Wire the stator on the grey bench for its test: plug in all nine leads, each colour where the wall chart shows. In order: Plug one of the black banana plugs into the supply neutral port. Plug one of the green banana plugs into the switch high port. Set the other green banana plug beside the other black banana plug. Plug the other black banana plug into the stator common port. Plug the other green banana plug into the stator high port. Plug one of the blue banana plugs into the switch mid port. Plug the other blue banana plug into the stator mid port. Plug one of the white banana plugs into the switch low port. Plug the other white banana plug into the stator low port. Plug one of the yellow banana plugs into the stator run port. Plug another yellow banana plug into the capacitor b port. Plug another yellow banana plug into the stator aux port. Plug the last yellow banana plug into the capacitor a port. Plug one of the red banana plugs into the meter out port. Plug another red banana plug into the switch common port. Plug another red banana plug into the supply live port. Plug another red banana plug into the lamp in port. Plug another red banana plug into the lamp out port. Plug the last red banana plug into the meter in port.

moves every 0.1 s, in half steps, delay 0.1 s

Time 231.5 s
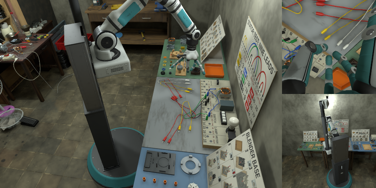C541 R564713552494598483543518589019t500482647i612464630m510514647r490514646l388463629e503573539

R502522514481466508500
R508544526488478506500
R512568540496490502500
R511584539498496499500
R508586532498498499500
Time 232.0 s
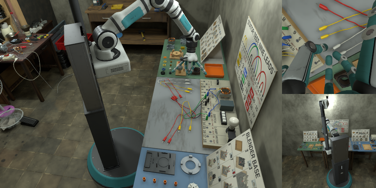C541 R566725560493595470520530593019t500482647i612464630m510514647r490514646l388463629e508587549

R505578519
R503566510
R500552503
R498540499
R498528499
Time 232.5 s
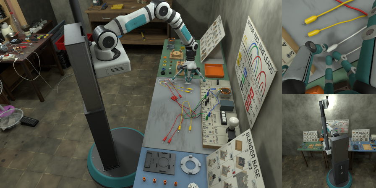C541 R568745564494595469520531593019t500482647i612464630m510514647r490514646l388463629e513605554

R498518499500498500500
R500510497
R498504496
R497500490
R495498486
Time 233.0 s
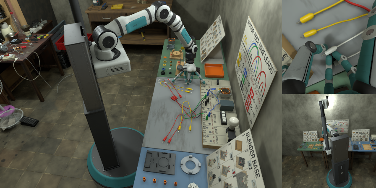C541 R567749564494595469519531593019t500482647i612464630m510513646r490514646l388463629e514609555

R496498482
R496498482
R496498482
R497496485
R497492490
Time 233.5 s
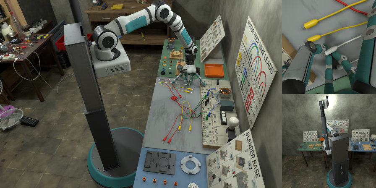C541 R567749560494595469519531593019t500482647i612464630m510514647r490514646l388463629e515607553

R498486496t500499500m501502500r499501500
R498472499t500495500m503504500r497504500
R498460499502498501500t500492500m505507500r495507500
R498466499503486502500
R500480497506472505500
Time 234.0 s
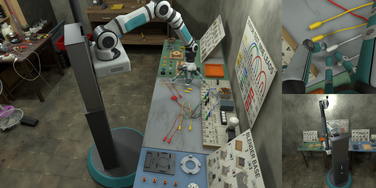C541 R567742559494595470517530594030t500477647i612464630m513518646r487518646l388463629e514602552

R500486497509460507500
R498486496512450507500
R497486498512442507500
R497484498512440507500
R497484498511438506500
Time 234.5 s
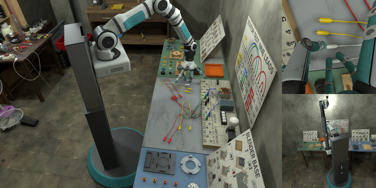C541 R567739559500598478472521594036t500474647i612464630m515521647r484521647l387463629e512595550

R497486498510438503500
R496490499510438503500
R493496499509438502500
R493502499507438501500
R493508499506440499500
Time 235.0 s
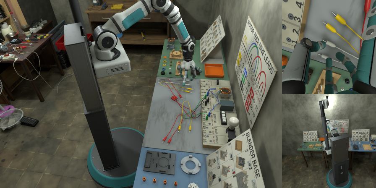C541 R566737560507599489424513563036t500474647i612464630m515521647r484521647l387463629e510589547

R496510499504444498500
R496508499502450497500
R497508498502462497500
R498508496504474498500
R498506496503486500500
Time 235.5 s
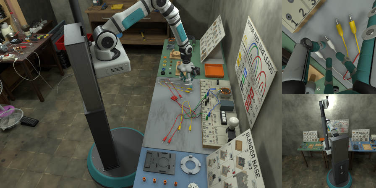C541 R565740560512599496404513523036t500474647i612464630m515521647r484521647l387463629e511588545

hold
R498498499
hold
R500500497500502500500
R499514494501512498500
R502530491501522498500
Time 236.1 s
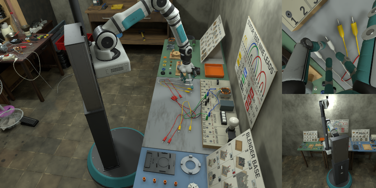C541 R565741560512599497403513521036t500474647i612464630m515521647r484521647l387463629e511589545

R501534493500516500500
R500530497
R497522500
R493516499t500502500i501500499m499498500r501499500
R496508499t500506500m497496500r503496500
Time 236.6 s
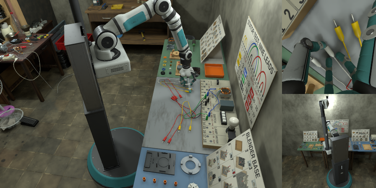C541 R565749559512599496406513530036t500474647i612464630m515521647r484521647l387463629e514596546

R497506498
R500506497t500500499m497497500r503497500
R501506496t500502499i501499499m499500500r500500499l500500501
R501504496t500503498i499500501m499499499r500500499l504501504
R502504497t500505499i497501502r501500500l506502505
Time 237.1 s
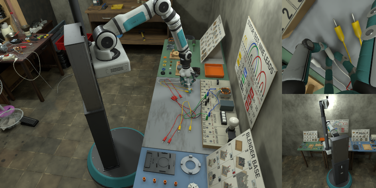C541 R565749559512599496405513530027t500478646i611464631m512517646r487517646l387463629e514596546

R502504497i496501503r501499500l505502504
R501502496m500499500l503501502
R501502496497498498500i494502504l505502504
R501502496494498495500
R498502496495498491500i495502504m499499500l505502504
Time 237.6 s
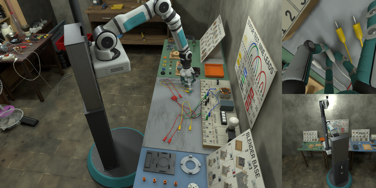C541 R566749559513599495405514529024t500482646i605466635m512517646r488517645l395466635e514597546

R498500496495500486500
R498500496498502486500
R497500498500502487500
R496500499499502489500t500502499
R496500499494500488500
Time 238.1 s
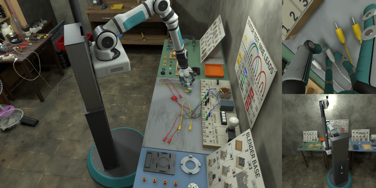C541 R566749559524597492408525529022t500482646i602467638m511515645r488516645l398467638e513595548

R497500498494500488500
R498500499495502486500
R498498499494502485500
R496498499494500482500
R497498498495498481500
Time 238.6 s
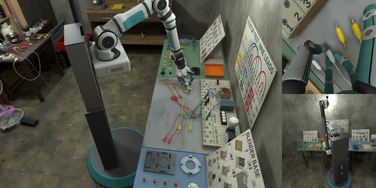C541 R566749559535593487412537528021t500483645i602467638m511515645r488516645l398467638e511595552

R497498498499498482500
R498500499500500487500
R498500499
hold
Rm499500500
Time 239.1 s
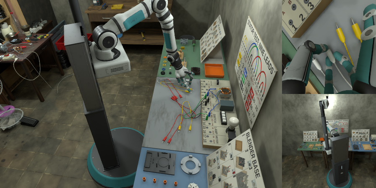C541 R565749559545588486416547527021t500483645i602467638m512515645r488515645l398467638e510596554

R498500496500500497500
R495498496495500486500m499500500r500500501
R493498499491500473500t500499500m501500500r500501500
R490498503490500464500m501501500
R492500501490500464500m501501500
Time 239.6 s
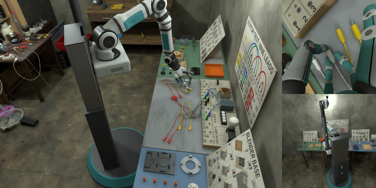C541 R565748559556581482423559525021t500482645i602467638m512514645r488515645l398467638e509598558

R493500499490500464500
R493500499489500466500
R496500499493500477500
Rm500503501r499503501
Rr499504502
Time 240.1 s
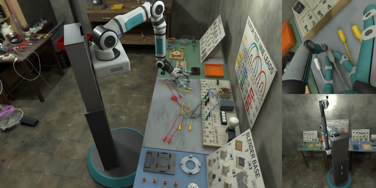C541 R564747560575562476441579519019t500482645i602467638m512513644r489513644l398467638e506607567

Rm500504502r498505502
Rt500499501i511496491m500505502r498505503l489496491
Rt500502501m498501502r501501502
Rm498500502
Rt500503501r501500502
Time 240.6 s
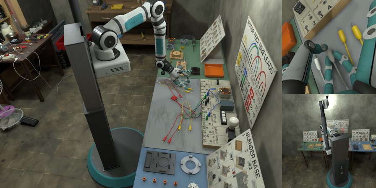C541 R564747560575562476441579519020t500482646i610464631m512513646r489514645l389464631e506607567

Rm497499500r502499501
Rt500503498i499500500m497499498r502499499l501500501
Rt500510494i495502504m493494495r506495495l504501503
Rt500510494i494502505r506495495l506502505
Rt500510493i494502505m492492494r507493494l506502505
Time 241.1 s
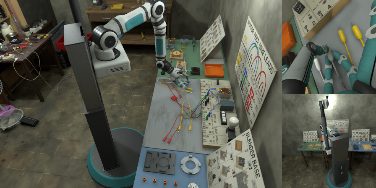C541 R564748560575562476442579519011t500489644i609464632m510510645r490511645l390464632e506608567

Rt500511492i494502505m490490491r509490492l506502505
Ri494502505m489489491r510490492l506502505
R497496498t500514491i494502504m488487489r512488490l506502505
R495482496t500515490i494502504m487486488r513487489l506502504
R495464496i494502504l506502504
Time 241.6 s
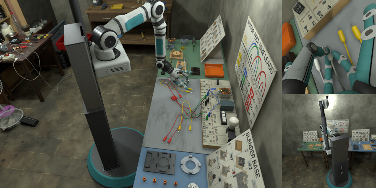C541 R564747560575561476442579519008t500491642i601467639m509509644r490510644l398467638e506608567

R492446494i493502504m486486488r513487489l503501502
R488434493i493502504l504501502
R479424494i494502503r514487489
R474420495i495502503m486486487
R468420495m485486487r514487488l503501502
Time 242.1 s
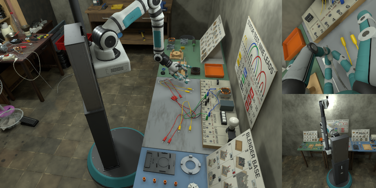C541 R560731559575561476442579519008t500491642i592470644m509509644r491510644l405469643e502593565

R464424497i498501501l504501502
R457428500
R452430500502502501500l501501500
R452436500503504502500r515488488l501501500
R456444501506508505500t500514491l502501500
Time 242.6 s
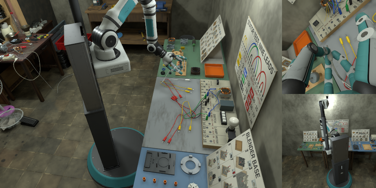C541 R549711559575562476441578520008t500491642i589471645m509509644r491510644l409470644e490573562

R463454499511518511500
R470458499516526515500
R473458499519532518500m484487486
R473456502519534518500
R473456502519536518500
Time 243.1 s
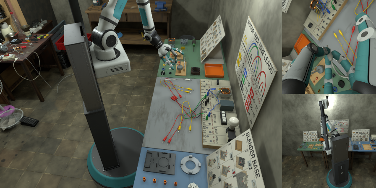C541 R539699559561574471440567543008t500491643i589471645m509509644r491510644l411471645e477558555

R474454500518538516500
R477454500513536513500
R477454500511534511500
R477454500509536512500
R477452500506540515500
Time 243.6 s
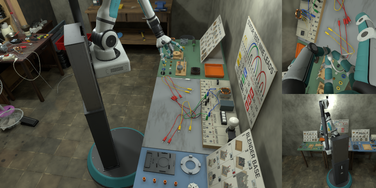C541 R532687560541584465451552570008t500491643i589471645m509509644r491510644l411471645e466548545

R480452500505542516500m483487486r516488487
R483454499505542516500
R484460498503536512500
R487466500500528510500
R491480498499516507500
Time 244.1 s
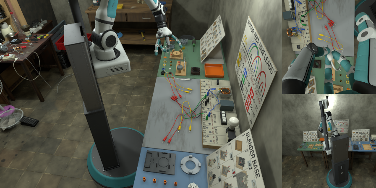C541 R526675561516590459473544586008t500491643i589471645m509509644r491510644l411471645e463545540

hold
hold
hold
hold
hold
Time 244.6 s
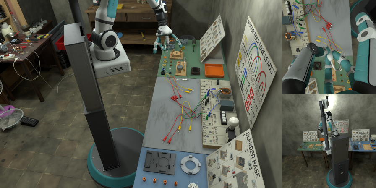C541 R525674561512590458476544587008t500491643i589471645m509509644r491510644l411471645e463545540

Rt500513491m482487485r517489487
R501500496
hold
hold
hold
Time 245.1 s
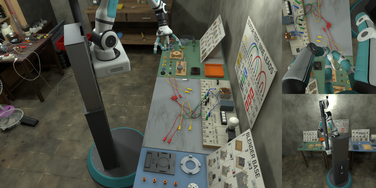C541 R526674560512590458476544587008t500491643i589471645m509509644r491510644l411471645e463545540

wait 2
R496474495
R495452494t500513492m481488485r518489487
R494438495
R494432495
R494430495498498499500
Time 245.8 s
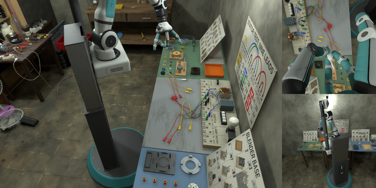C541 R525665560513590458476544587008t500491643i589471645m509509644r491510644l411471645e458543536

R494430495497498498500
R494430495498500499500
R495430494502502501500
R495430494
R495430494
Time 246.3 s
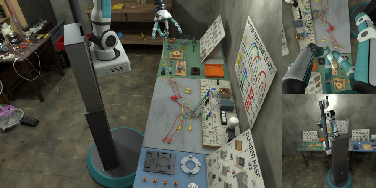C541 R524646559514590458476544586008t500491643i589471645m509509644r491510644l411471645e448539528

R495432494
R494436495m480487484r519488486
R495446496497500500500
R498458496496498499500
R498478496
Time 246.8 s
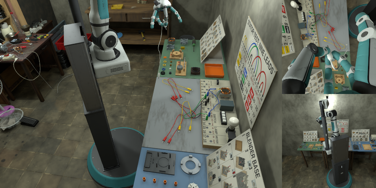C541 R522629559513590458476544586008t500491643i589471645m509509644r491510644l411471645e442538522

R498492496
hold
hold
hold
hold
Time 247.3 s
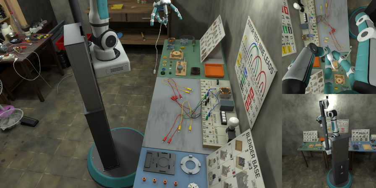C541 R522626558514589456476546586008t500491643i589471645m509509644r491510644l411471645e441538521

hold
Rt500512492m479487484
hold
hold
hold
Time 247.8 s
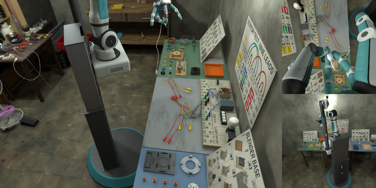C541 R522626558514589456476546586008t500491643i589471645m509509644r491510644l411471645e441538521

hold
hold
hold
hold
Rm479487483r520489485
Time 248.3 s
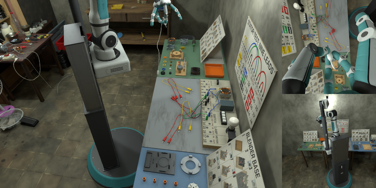C541 R522626558514589456476546586008t500491643i589471645m509509644r491510644l411471645e441538521

hold
hold
hold
hold
hold
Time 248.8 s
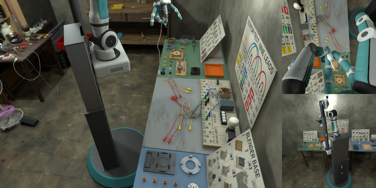C541 R522626558514589456476546586008t500491643i589471645m509509644r491510644l411471645e441538521

hold
hold
hold
hold
hold
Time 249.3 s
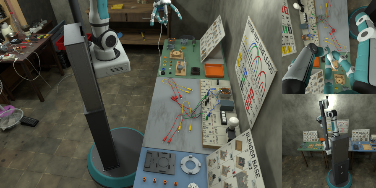C541 R522626558514589456476546586008t500491643i589471645m509509644r491510644l411471645e441538521

Rt500511493r520488485
hold
hold
hold
hold
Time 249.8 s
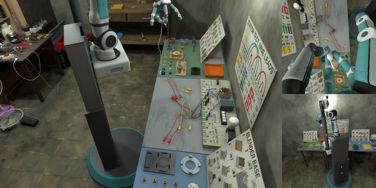C541 R522626558514589456476546586008t500491643i589471645m509509644r491510644l411471645e441538521

hold
hold
hold
hold
hold
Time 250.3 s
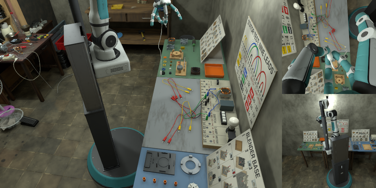C541 R522626558514589456476546586008t500491643i589471645m509509644r491510644l411471645e441538521

hold
hold
hold
Rm478487482
hold
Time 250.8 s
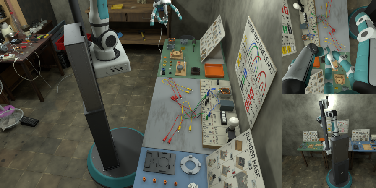C541 R522626558514589456476546586008t500491643i589471645m509509644r491510644l411471645e441538521

hold
hold
hold
hold
hold
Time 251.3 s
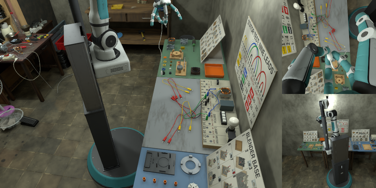C541 R522626558514589456476546586008t500490643i589471645m508509644r491510644l411471645e441538521

hold
hold
hold
Rr521488484
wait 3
R499500492
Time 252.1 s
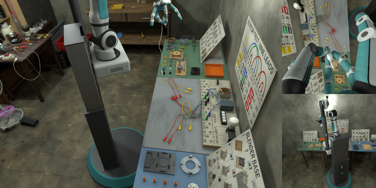C541 R522626558514589456476546586008t500490643i589471645m508509644r491510644l411471645e441538521

R498504470
R493510444
R489516423
R489520410
R490522406
